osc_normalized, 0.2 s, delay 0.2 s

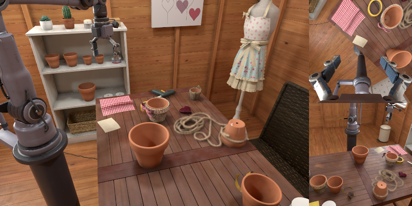R 387 21 344, 0 0 -100, 0 -100 0, 106. Camera -262 -607 638, 74 43 -51, 50 -86 0

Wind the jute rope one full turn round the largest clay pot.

[0.009, -0.091, -0.031, -0.001, 0.000, -0.028, -0.23]
